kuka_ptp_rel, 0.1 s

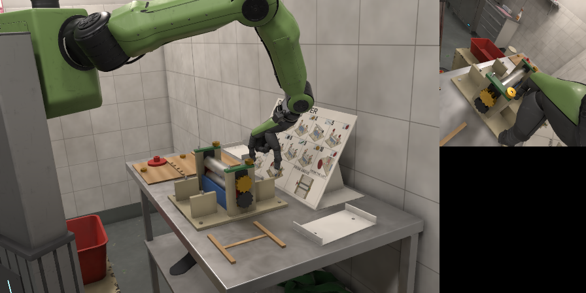R joints -55 118 92 42 51, 404 -374 169, 3 3 -100, 19 98 4, 48, tips 15 4 124, 13 91 125, 7 44 74, -10 40 66. Torso joints 838. Base. Camera -515 -911 533, 77 58 -28, 58 -81 -6

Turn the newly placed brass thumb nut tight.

PTP_REL {A1 0.29, A2 0.87, A3 1.55, A4 -2.14, A5 0.61}
GRIP(43.6)
